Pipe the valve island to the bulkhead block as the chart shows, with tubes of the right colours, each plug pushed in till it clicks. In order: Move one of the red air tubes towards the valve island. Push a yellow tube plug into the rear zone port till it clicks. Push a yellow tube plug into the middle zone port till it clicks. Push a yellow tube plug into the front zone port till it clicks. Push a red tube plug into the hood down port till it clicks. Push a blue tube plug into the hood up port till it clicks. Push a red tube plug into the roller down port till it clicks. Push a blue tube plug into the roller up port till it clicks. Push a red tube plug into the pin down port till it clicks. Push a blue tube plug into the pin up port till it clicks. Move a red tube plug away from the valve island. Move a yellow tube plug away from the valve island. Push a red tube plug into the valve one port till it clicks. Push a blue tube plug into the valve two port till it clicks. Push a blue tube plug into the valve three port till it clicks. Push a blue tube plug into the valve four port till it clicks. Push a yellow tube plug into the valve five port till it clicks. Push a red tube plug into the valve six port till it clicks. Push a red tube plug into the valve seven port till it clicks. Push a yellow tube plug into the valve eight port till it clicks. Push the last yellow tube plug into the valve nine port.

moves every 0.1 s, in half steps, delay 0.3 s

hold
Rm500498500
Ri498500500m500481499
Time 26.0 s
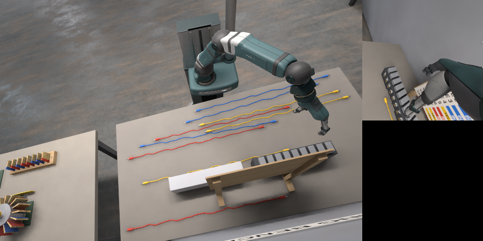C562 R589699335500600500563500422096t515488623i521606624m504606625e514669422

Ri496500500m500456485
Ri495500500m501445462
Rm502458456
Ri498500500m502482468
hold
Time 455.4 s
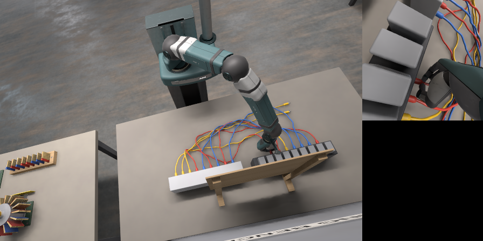C562 R571786332561578486423563514000t516538605i519553608m506545562e521658374

R504498482
R502498495
R501500502
R499502507
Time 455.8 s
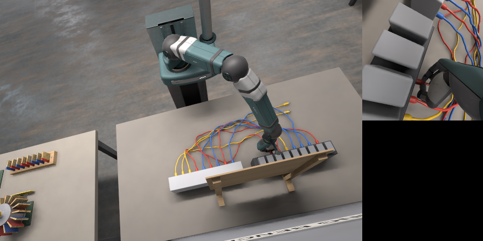C562 R571786331561578486423563514000t515539605i519554608m506545562e521658374

R499500507t505518489m500500501
hold
R500500504500498500500
hold
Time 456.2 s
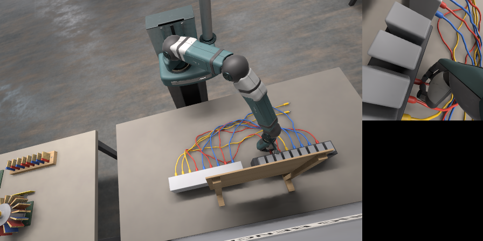C562 R571786332562577485424564514000t515539605i519553608m506545562e521657374

R500500504
Rt504512493i503488492m500500502
Rt503502498i500500497m500499504
R497500504t502495501i499508500m500497508
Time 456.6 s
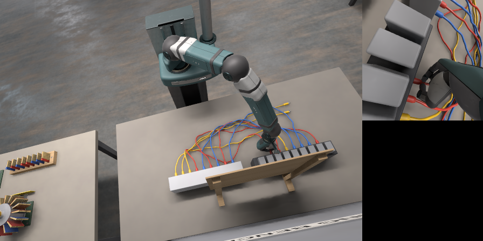C562 R571786332562577486424563514000t515539605i519552608m506545563e521657375

Rt503494501i499510500m500499509
Rt502493503i499509501
R497498499t501496501i500504501
Rt500499500m500501502
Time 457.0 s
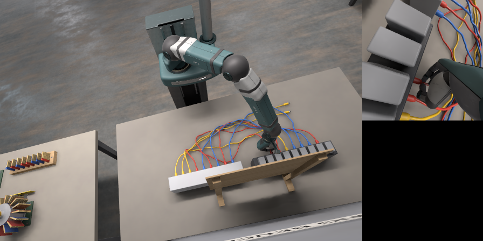C562 R571786332562577486424563513000t516537605i519555607m506543567e521657375

R499498498i500499500m500500501
R494488501
R484476504
R473460508
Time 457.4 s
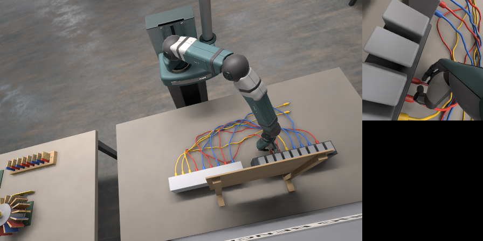C562 R571786333562577486424563513007t518531607i518563608m506544574e521657375

R465444510499496498500
R453428514496490497500
R441420517494484497500
R423432513493482495500
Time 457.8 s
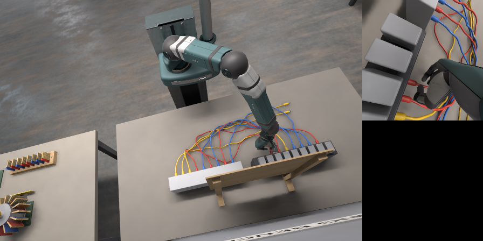C562 R568781334562577486424564513006t518531606i518562608m506543574e519651375

R406452508491482496500
R397470504489484497500
R393482500489488497500
R392488498489490497500
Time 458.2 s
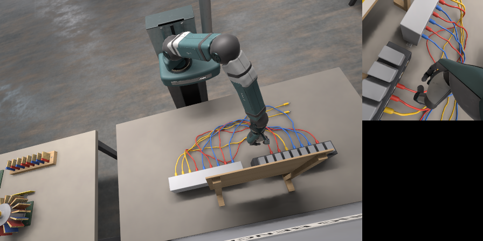C562 R555766337566575489425566503006t518531606i518562608m506543574e510632378

R389492497488492500500
R388496495488496500500
R388498495489498501500
R388500495488498502500
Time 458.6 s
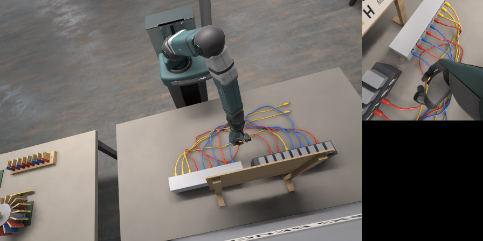C562 R533761337569572489427568489006t518531606i518562608m506543574e498622376

R388502495488500502500
R385502494487502505500
R385502494488502507500
R386504496488502507500
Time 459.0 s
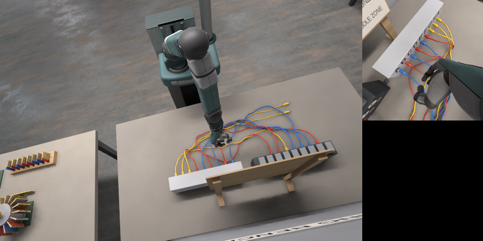C562 R509760337569571485427566481006t518531606i518562608m506543574e486619372

R386504496487504509500
R386504496488506511500
R385506499488506511500
R385506499489506513500
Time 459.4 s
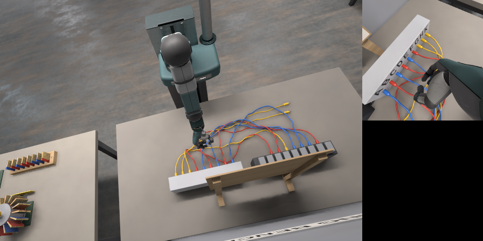C562 R486761336565572477424561476006t518531606i518562608m506543574e472619368

R385506499490506515500
R384506497491504516500
R385506499493504517500
R385506499493504517500
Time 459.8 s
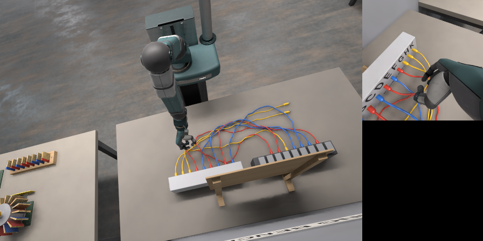C562 R463762335559575469419552474006t518531606i518562608m506543574e455621365

R386506501494504519500
R386506501495502521500
R386508501497502520500
R386508501498500522500
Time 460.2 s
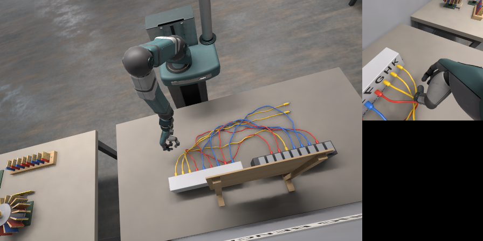C562 R439763335548579463413541473006t518532606i518562608m506543574e439623366

R387506502499498523500
R386506503501498522500
R387506502503496521500
R388506504504496523500
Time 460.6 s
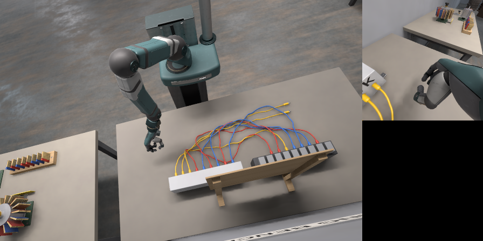C562 R416764335536585461408527473006t518532606i518562608m506543574e425626369

R393506504504494523500
R406506504504494520500
R425506505504496516500
R447502504502498512500
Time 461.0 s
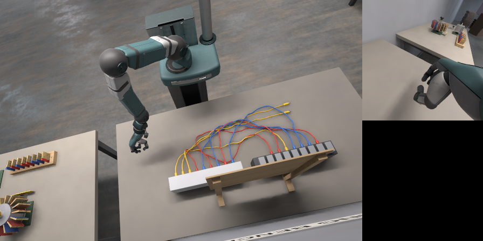C562 R392766335523590463405512471006t518532606i518562608m506543574e413629374

R467500502502498508500
R483500502
hold
R498500501
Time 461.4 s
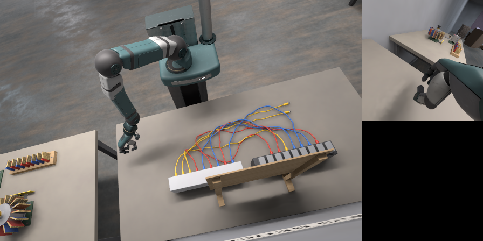C562 R375767335513593466406502467006t518532606i518562608m506543574e407633378

hold
hold
B497500505
B492500514
B486500525
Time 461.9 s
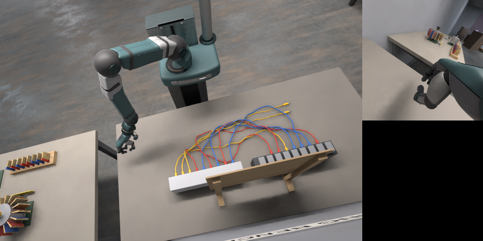C562 R373767335512594467406500467006t518532606i518562608m506543574e406633378

B480499535
B474499544
R503500501 B469499551
B465498558
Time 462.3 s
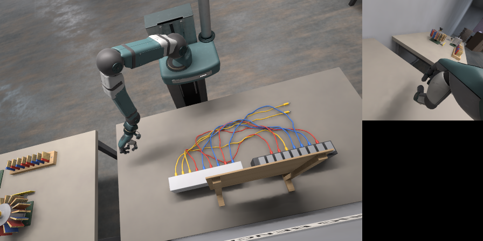C562 R378767335514594468407500462006t518532606i518562608m506543574e408633379

B461498567
B458497572
R500498500 B455497576
R500498500500498500500 B453497578
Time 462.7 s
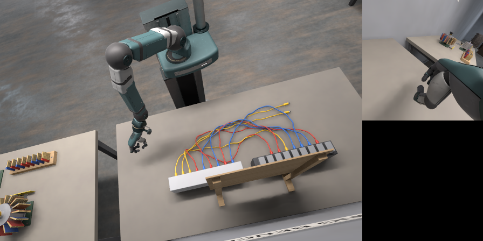C562 R395767338519594470415500448006t518532606i518562608m506543574e416633385

R500500500 B452496579
B452496582
B453496580
B454496577
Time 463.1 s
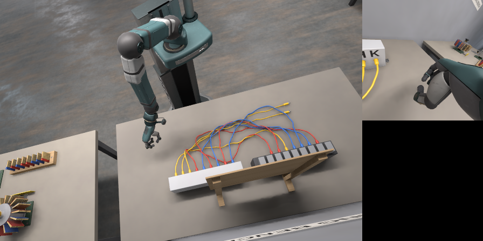C562 R416767345525594476429500429006t518532606i518562608m506543574e426633396

R499500498500500500500 B455497575
B458497569
B461497565
B465498559
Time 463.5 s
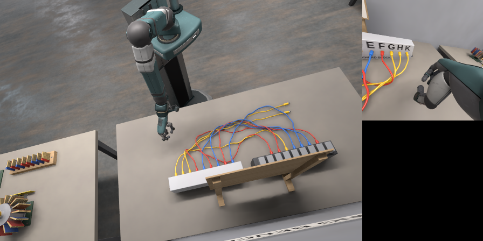C562 R437767358530594482449500414006t518532606i518562608m506543574e434633410

B470498549
B475498542
B480499533
R500500500 B486499522
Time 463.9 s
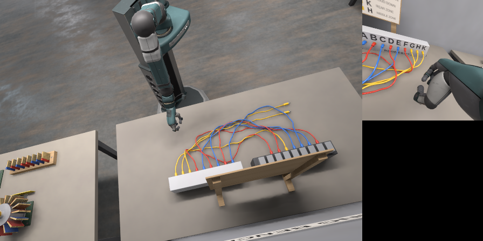C562 R449767372533594488465500406006t518532606i518562608m506543574e437633423

B492499513
R499502498 B499499507
B508499507
B517499513
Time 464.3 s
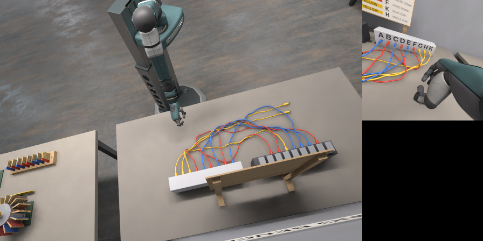C562 R454767379534594491474500403006t518532606i518562608m506543574e438633429

R504500498 B527500522
B537501531
B546501536
R504502500 B553502539
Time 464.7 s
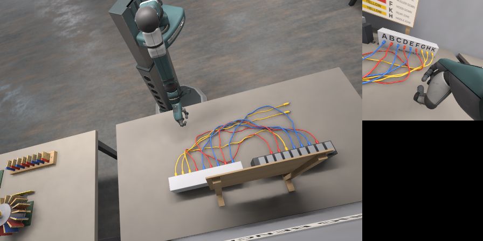C562 R460767377534594492475500403006t518532606i518562608m506543574e441633428

B559502544
B564503547
B567503548
B569504549
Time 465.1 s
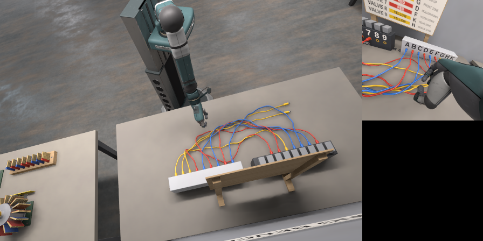C562 R492767374535594495486500401006t518532606i518562608m506543574e465633424

B569504548
B568504546
B564503542
R498498501 B560503539
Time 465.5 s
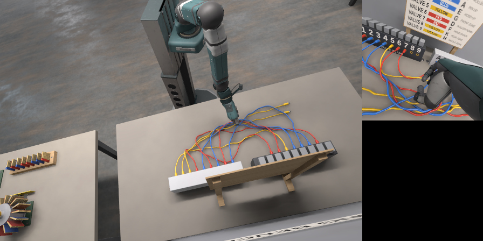C562 R536767375535594500499500400006t518532606i518562608m506543574e502633420

B554503536
B547502530
B539502523
B529501518
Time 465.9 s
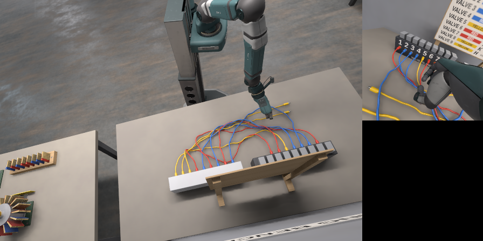C562 R577767381534594504512500401006t518532606i518562608m506543574e539633421

R496498500 B519501511
R495498498 B509501504
hold
hold
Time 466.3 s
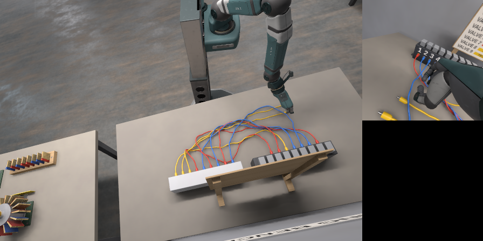C562 R600767386534594507519500402006t518532606i518562608m506543574e561633425

hold
hold
hold
hold
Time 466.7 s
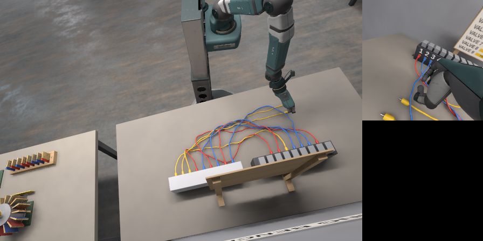C562 R600767386534594507519500402006t518532606i518562608m506543574e563633425

R504516507t499498500i499502500 B500500500
R509534513501500497500
R514552517502502495500i500502500
R515564519501502493500
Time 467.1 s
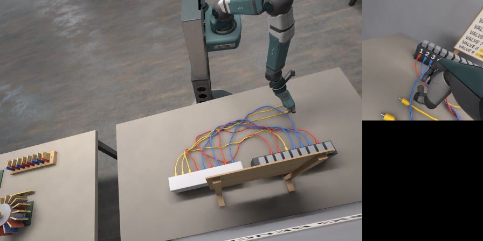C562 R601767386534594507519500402006t518531606i518562608m506543574e563633425

R512570518
R509566513500500496500
R505558509
R502550504
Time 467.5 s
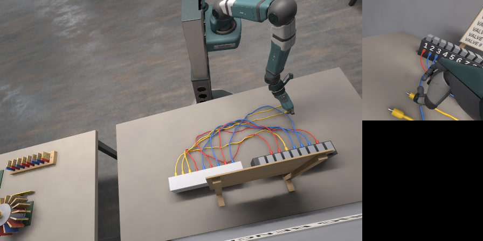C562 R604779390538592507519500402009t517530606i518564608m506543574e568643422

R500538500
R498530501
R498522501
R500516500
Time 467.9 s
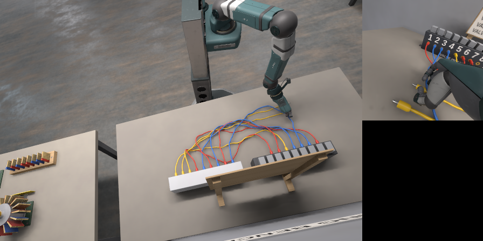C562 R605792391539592508519500402009t517530606i518564608m506543574e572656420

R500512500
R497510499
R492506498
R486502499499500503500
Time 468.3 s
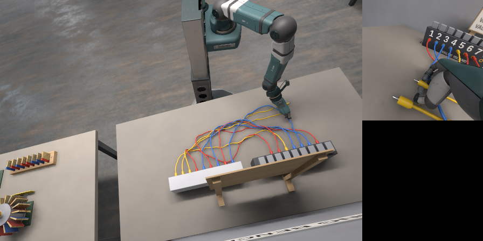C562 R605796391539592507519500402009t517530606i518565608m506543574e573661419

R483502498500500504500i499499500
R482502496500500504500
R480502497m499500501
R483502498499500503500t500500501
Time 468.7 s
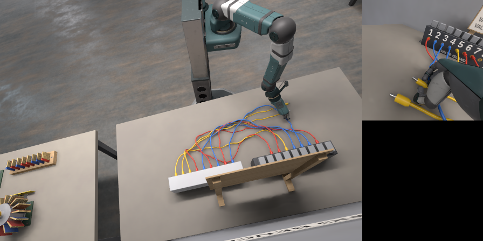C562 R603797391538592507519500402009t518530606i518564608m506543574e572661418

R488500500
R496498500501500502500
Rm500501500
R500498500
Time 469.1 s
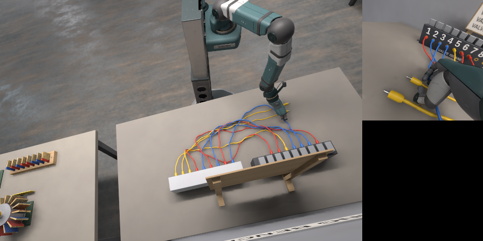C562 R599797390536593506518500402009t518530606i518564608m506543574e570661417

Rt500505500i501495500
Rt500503499i500497499m500500499
Rt500504500i501496500m501500500
Rt500501498i500497498
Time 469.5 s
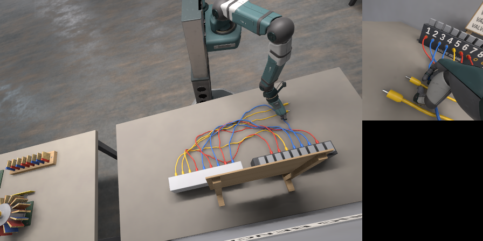C562 R599796390535593507518500402009t518530607i518564608m506544574e570660417

Rt500502500i500498500m500500501
Rt500500499i500497499m499500500
Rt501504498i501495498m500500497
Rt501507496i502492496
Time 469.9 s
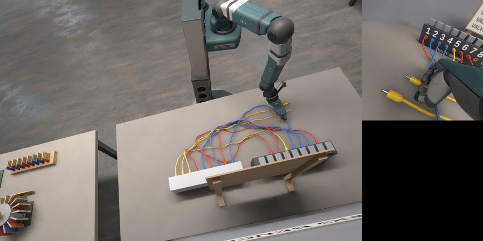C562 R599796390535593507518500402003t518534606i518560607m507544574e570660417

Rt500500501i500501501m500500501
Ri499503502
Rt499498502i498504502
R500504500
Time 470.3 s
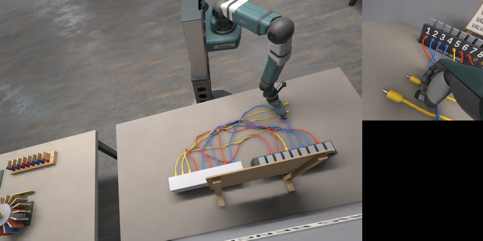C562 R599796390535593507518500402000t518536605i519556606m506544571e570660417

R500506500i499502501
R500506500
Rt500505500i500496500
Ri501495500
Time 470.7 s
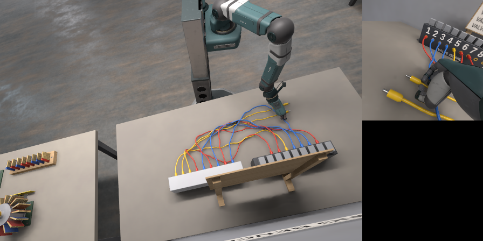C562 R599796390535593507518500402002t517535606i518560608m506543574e570660417

Rt500504500
Ri501495500
Ri501495500
Ri500499500
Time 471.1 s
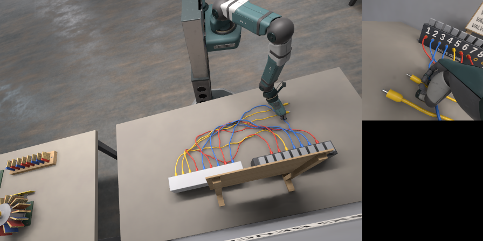C562 R599797390535593507518500402000t518538606i519557608m506543574e570661417

Rt500501499i500497499
Rt500505497i500494497m500500498
Rt500508495i501491495m500500497
Rt501509495i502491495m500500497
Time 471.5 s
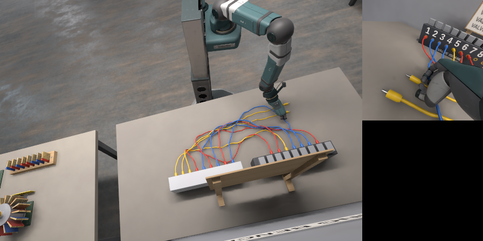C562 R599796390535593506518500402000t518538607i519555609m506543574e570661417

Rm500500497
Rm500500497
Rm500500497
Rm500500497
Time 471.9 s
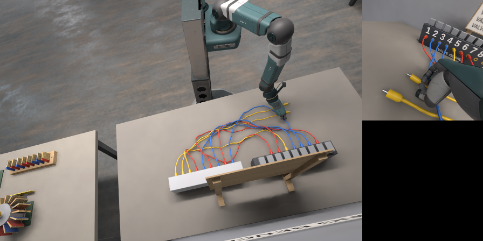C562 R599797390535593507518500402000t518538606i519554608m506543571e570661417

Rm500500497
Rt500510494i500490494m500500497
Rt501515491i501485491m500500497
Rt501517490i501484490m500501498
R501496502m500501498
